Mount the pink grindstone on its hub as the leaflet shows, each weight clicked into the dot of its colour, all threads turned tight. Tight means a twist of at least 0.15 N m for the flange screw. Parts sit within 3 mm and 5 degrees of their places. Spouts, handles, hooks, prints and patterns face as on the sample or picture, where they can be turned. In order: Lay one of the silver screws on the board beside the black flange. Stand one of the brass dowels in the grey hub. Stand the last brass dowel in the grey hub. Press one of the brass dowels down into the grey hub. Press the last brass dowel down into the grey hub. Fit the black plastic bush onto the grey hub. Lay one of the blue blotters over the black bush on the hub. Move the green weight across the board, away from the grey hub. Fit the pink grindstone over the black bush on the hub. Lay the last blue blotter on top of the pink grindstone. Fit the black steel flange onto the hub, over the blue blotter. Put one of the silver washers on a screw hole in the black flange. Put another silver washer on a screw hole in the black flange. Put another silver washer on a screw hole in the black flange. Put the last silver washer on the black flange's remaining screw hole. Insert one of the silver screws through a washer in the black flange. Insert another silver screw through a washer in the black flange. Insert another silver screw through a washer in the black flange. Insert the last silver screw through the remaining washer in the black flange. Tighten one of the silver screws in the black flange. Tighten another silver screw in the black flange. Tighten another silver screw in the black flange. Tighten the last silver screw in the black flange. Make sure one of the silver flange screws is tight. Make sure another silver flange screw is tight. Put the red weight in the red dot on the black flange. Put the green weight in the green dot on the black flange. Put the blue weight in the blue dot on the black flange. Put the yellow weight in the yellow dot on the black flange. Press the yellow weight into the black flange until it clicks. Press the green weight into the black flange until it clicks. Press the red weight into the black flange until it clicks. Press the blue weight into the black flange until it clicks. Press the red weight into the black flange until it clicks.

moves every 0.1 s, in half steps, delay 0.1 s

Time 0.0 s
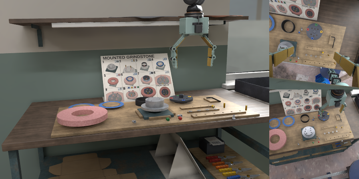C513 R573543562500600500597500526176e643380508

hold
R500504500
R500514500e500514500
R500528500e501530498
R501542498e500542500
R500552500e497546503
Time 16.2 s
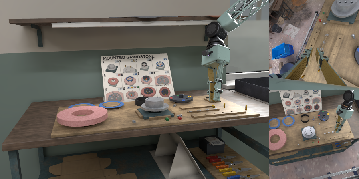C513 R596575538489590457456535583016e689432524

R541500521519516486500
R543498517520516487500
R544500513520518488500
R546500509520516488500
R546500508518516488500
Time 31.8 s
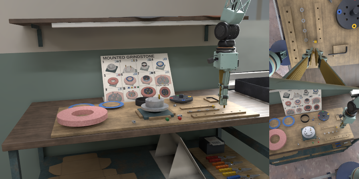C513 R610584552500600500501500600007e639395504

hold
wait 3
R492492499
R480482496500502500500
R452456490500504500500
R425432483500506500500
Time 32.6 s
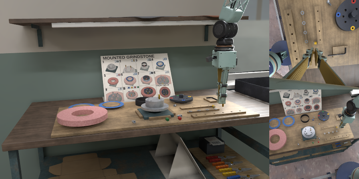C513 R607581552500600500502500600006e638395503

R397410477498508499500
R379406474497510501500
R369416472497510501500
R367438471499510504500
R367468471498510506500
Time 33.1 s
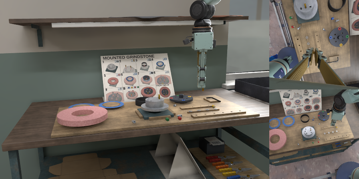C513 R577558545502600501510498599006e633389486

R367488471498512506500
R365500471498512506500
R367504471498510506500
R367504471498510506500
R369506472498510506500
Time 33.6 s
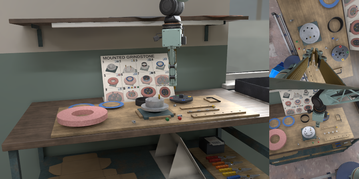C513 R542555537502600501520499598006e615395482

R379514474500510504500
R394524480500510504500
R424534485
R454538491500504506500
R478530496500502506500
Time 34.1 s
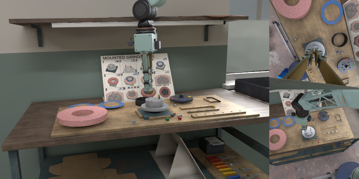C513 R515561531502600500528499596006e596405482

R494516500
R502508501
hold
hold
hold
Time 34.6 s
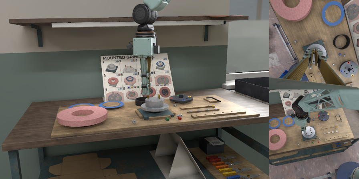C513 R514564531500600500528500596006e594407483

hold
R500502500
R500504500
R500510500
R499514502
R499512502
hold
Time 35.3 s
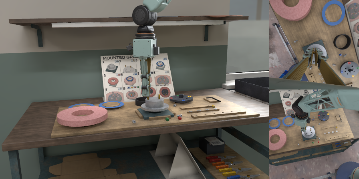C513 R514566531500600500528500596006e593408483

R500502500
hold
hold
R500504500
hold
R500506500
R500508500
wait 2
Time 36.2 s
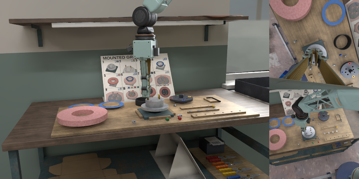C513 R514567531500600500528500596006e593408484

R500506500500500500510
hold
hold
hold
hold
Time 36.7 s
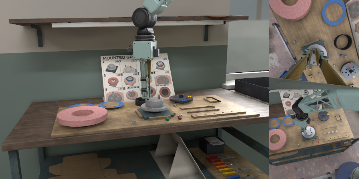C513 R514568531500600500528500596017e592409484

R500492500
R501484498
R501474496
R505472493
R506484490
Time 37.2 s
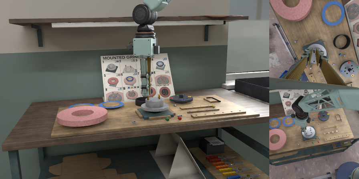C513 R514563530500600500528500596017e594407483

R506502490500500500484
R503510493
R503508497
R500508500
R499508502
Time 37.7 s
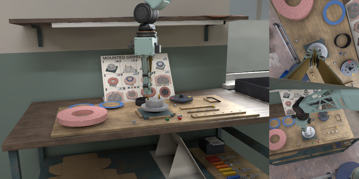C513 R515564529500600500528500596000e595406481

R500510500
R500516500
R500522500
R501528498
R503530499
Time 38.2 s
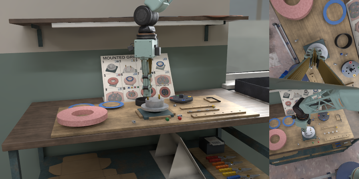C513 R515566529500600500528500596000e594407482

R503532499
R502528501
R502530501
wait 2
R502516501
R502504501
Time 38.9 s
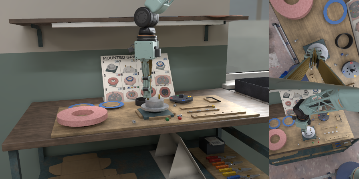C513 R515567528499600501528499596000e593407482

R502496501
R502490501
R506478502
R515468506
R533472515
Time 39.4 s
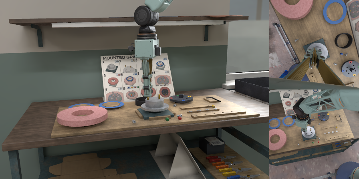C513 R516565529500600500528500596000e595406482

R547486523
R552504525
R550514522
R535514516
R518510509
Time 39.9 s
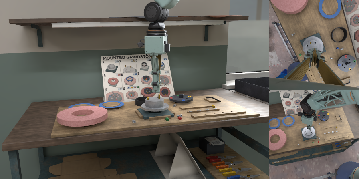C513 R527563534499600500528500596000e603402484

R506506502
R503506499
R500510500
R500516500
R500522500
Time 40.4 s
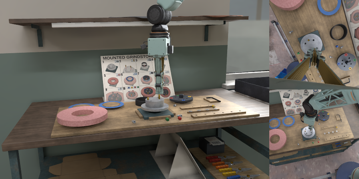C513 R530565535500600500528500596000e603402485

R501528498
R501530498
R501534498
R501532498
R501530498
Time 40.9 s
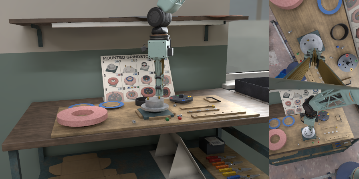C513 R530567535499600500528500596000e602403486

hold
hold
R501516498
R500504500
R498496506500502500500
R493492519504508501500
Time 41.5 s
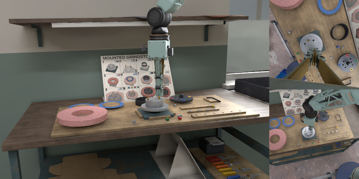C513 R530567535500600500528500596000e602403486

R481488548506518507500
R468486576509528510500
R456496605513538516500
R449510618514544519540
R449530618513544520540
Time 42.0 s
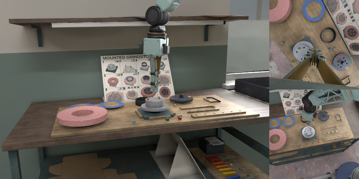C513 R523565550494600506547497588000e601406491

R454548606513538522540
R467554577512528518540
R480552550510518513540
R489536522508508507540
R497520507505502504540
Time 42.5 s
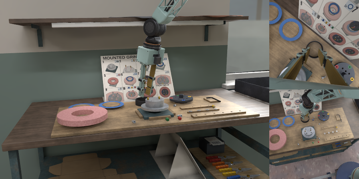C513 R513576574484597516572500570048e595417503

R501506498503500503540
R501502498502500501531
R500500500502500501500
hold
hold
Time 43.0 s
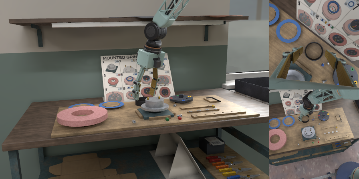C513 R512579575482597518572500569108e594418504

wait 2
R500502500
R497506501
R497512501
R499518502
R499520502
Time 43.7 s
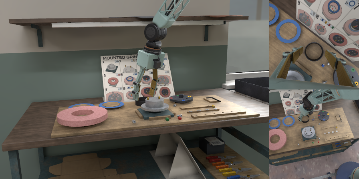C513 R512580575482597519573500569108e594418504

R499520502
R499514502
R500508500
hold
hold
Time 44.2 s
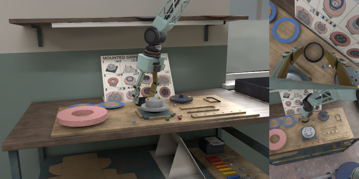C513 R512584576482597519573500569108e592421506

hold
R500500500500500500481
hold
hold
hold
hold
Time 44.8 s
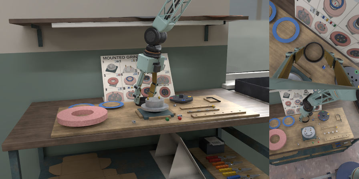C513 R512584576482597519573500569095e592421506

hold
R500492500500500500490
R501482498
R503454486
R508430469
R518406434
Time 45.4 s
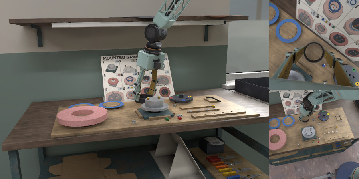C513 R512578574482596519572500569095e594418504

R524406406
R532422386
R534448376
R532482380
R529504393
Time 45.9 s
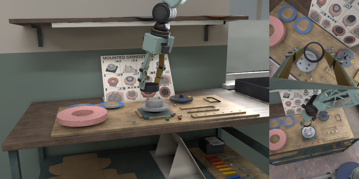C513 R519559550481596521573500569095e607399482

R521520425
R515524452
R506522479
R500516494
R500508500
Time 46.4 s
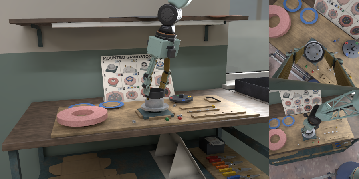C513 R524563532482596519573500569095e609395474

hold
hold
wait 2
R500502500
R500508500
R500516500
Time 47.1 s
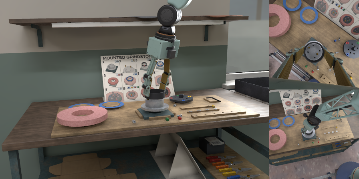C513 R524564532482597519573500569095e608395475

R500524500
R500526500
R500528500
R500528500
R500526500
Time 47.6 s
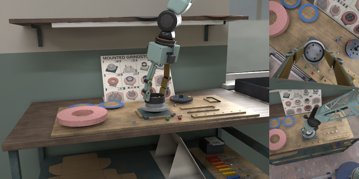C513 R524570532482597519573500569095e605398477

R500518500
R500510500
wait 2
R500502500500500500510
R500502500500500500509
hold
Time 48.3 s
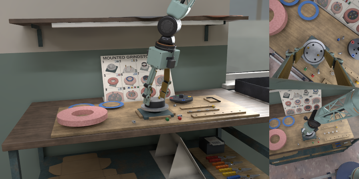C513 R524574532482597519573500569095e602400478

hold
hold
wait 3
R500498500500500500540
R500498500500500500540
R500500500500500500540
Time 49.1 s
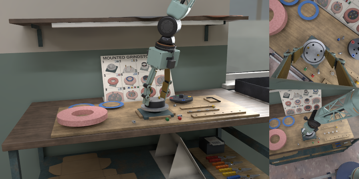C513 R524574532482597519573500569104e602400478

R500500500500500500540
R500500500500500500531
hold
hold
hold
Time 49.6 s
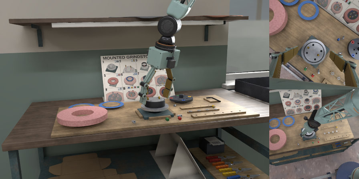C513 R524574532482597519573500569146e602400478

R497500501
R489502506
R477504515
R454508529
R430510546
R408514558
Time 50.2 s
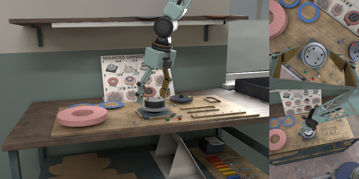C513 R519575535482597519573500569146e599403480

R398516563
R392516567
R391516569
R393516570
R396516568
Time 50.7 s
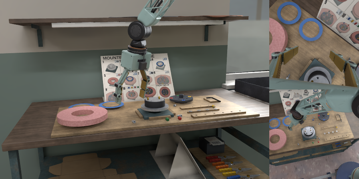C513 R492578551484597517573499569146e582420491

R404514563
R417512553
R442510537
R465506523
R485500511
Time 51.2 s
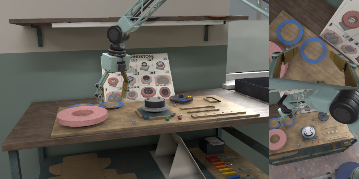C513 R469582566485597517573499569146e569439499

hold
hold
hold
R500500500
hold
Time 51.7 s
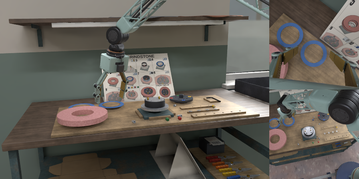C513 R467582567482597519573500569146e568440499

hold
R500502500
R499504502
R499512502
R499518504
R499522502
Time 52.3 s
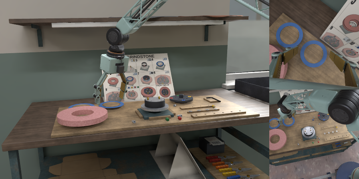C513 R467583567482597519573500569146e568440499

R499520502
R498512499
R500506500
R500502500
hold
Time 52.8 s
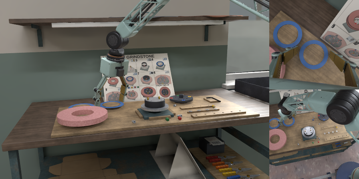C513 R466587568482597519573500569146e567443500

hold
R500498500500498500485
hold
R500500500500500500500
hold
